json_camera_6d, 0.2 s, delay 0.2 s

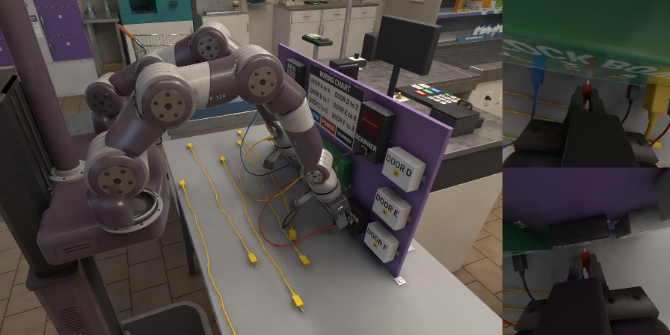R 241 145 888, 40 67 62, 36 51 -78, 16. L 169 27 1038, 40 67 62, 35 51 -78, 16. Base. Camera 1537, 0 -84 -55
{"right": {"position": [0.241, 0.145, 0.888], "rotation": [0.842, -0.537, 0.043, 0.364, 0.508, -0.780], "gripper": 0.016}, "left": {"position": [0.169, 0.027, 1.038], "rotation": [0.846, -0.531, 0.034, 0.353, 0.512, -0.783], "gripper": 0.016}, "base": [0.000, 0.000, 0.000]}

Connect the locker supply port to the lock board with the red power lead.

{"right": {"position": [0.244, 0.145, 0.888], "rotation": [0.842, -0.537, 0.043, 0.364, 0.508, -0.781], "gripper": 0.000}, "left": {"position": [0.170, 0.025, 1.039], "rotation": [0.847, -0.531, 0.033, 0.352, 0.513, -0.783], "gripper": 0.000}, "base": [0.000, 0.000, 0.000]}
